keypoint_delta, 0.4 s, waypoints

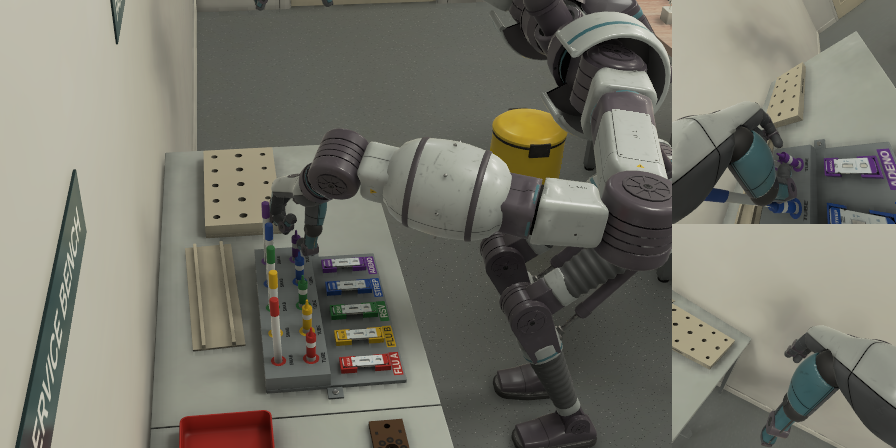R -81 731 1902, 0 100 0, -99 0 -11, 119, tips 21 -14 152, 30 130 154, 6 130 155. L -66 943 1319, -14 99 -4, 57 5 -82, 18, tips 24 -31 133, 26 -85 135, 8 -54 93. Camera 1014, 1 57 82, 100 -1 0

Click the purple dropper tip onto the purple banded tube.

R500500501t500500500i500500500m500500500 L515451499502501496497500503t501501500i500500500m500500500
